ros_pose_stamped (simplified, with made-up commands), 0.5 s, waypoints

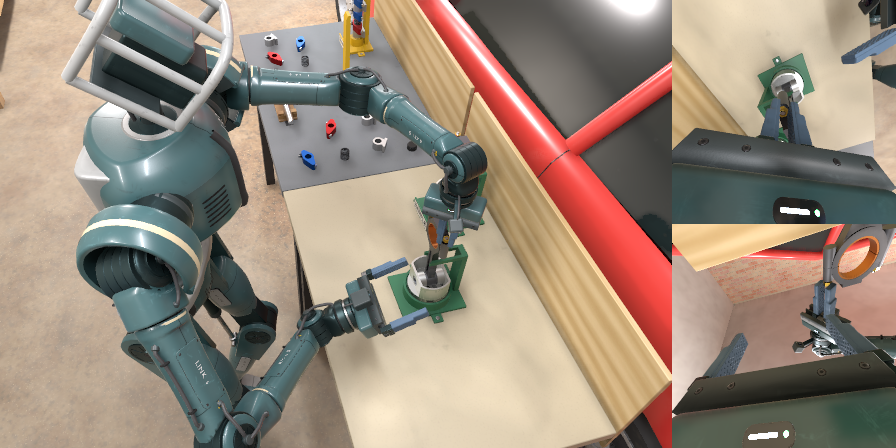R 487 -71 236, 88 30 37, -33 94 2, 110. L 555 41 259, -1 -2 -100, -95 31 0, 12. Base. Camera 392 -715 1170, -5 65 -76, 100 9 0
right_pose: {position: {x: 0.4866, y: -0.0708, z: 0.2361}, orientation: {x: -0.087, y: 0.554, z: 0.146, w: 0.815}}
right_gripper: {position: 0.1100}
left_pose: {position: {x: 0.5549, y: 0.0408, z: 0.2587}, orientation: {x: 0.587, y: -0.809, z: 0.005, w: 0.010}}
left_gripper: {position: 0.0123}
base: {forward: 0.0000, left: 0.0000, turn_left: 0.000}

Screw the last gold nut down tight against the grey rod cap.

right_pose: {position: {x: 0.4868, y: -0.0706, z: 0.2360}, orientation: {x: -0.087, y: 0.553, z: 0.145, w: 0.816}}
left_pose: {position: {x: 0.5538, y: 0.0441, z: 0.2586}, orientation: {x: 0.352, y: -0.936, z: 0.003, w: 0.007}}
left_gripper: {position: 0.0079}
